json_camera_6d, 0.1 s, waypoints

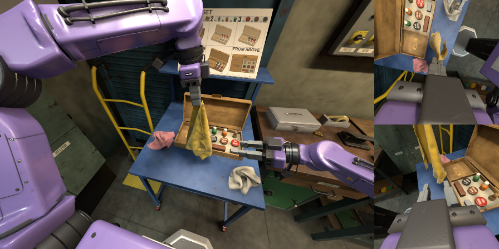R 208 91 465, -84 0 54, 42 -63 65, 36. L 31 -76 404, 17 73 66, -17 68 -71, 2. Base. Camera 1412, 0 -72 -69
{"right": {"position": [0.208, 0.091, 0.465], "rotation": [-0.343, -0.779, -0.526, 0.421, -0.627, 0.655], "gripper": 0.036}, "left": {"position": [0.031, -0.076, 0.404], "rotation": [0.969, -0.008, -0.245, -0.173, 0.684, -0.708], "gripper": 0.002}, "base": [0.000, 0.000, 0.000]}

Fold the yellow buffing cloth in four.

{"right": {"position": [0.191, 0.092, 0.468], "rotation": [-0.349, -0.776, -0.525, 0.415, -0.631, 0.655], "gripper": 0.033}, "left": {"position": [0.031, -0.076, 0.404], "rotation": [0.970, -0.011, -0.245, -0.171, 0.683, -0.710], "gripper": 0.000}, "base": [0.000, 0.000, 0.000]}
